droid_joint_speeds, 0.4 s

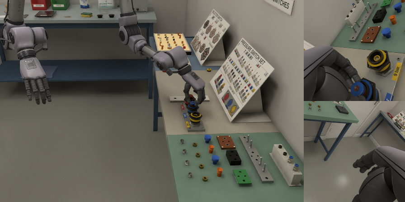R joints -22 12 135 6 -76 9, 350 -300 213, 0 0 -100, 100 0 0, 96, tips 15 -12 123, 26 105 124, 5 106 125, -16 106 122, -40 102 103. L joints 9 0 79 -18 -54 30, 534 309 82, 0 0 -100, -92 -40 -1, 21, tips 15 -27 124, 22 -65 125, 5 -61 125, -12 -43 55, -28 -40 51. Torso joints 694. Base. Camera 1472 -542 781, -73 48 -49, 55 84 1

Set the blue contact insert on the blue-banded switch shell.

[0.00, 0.00, 0.00, 0.00, 0.00, 0.00, 0.00, 0.000, 0.000, 0.000, 0.000, 0.000, 0.000, 0.000, 0.000, 0.000, 0.000, 0.000, 0.000, 0.000, 0.000, 0.000, 0.00, -0.01, 0.09, 0.01, -0.08, -0.03, 0.71, 0.000, 0.006, 0.002, 0.000, -0.011, 0.000, 0.000, -0.012, -0.001, 0.000, 0.000, 0.000, 0.000, 0.000, 0.000, 0.000, 0.000, 0.000, 0.000]
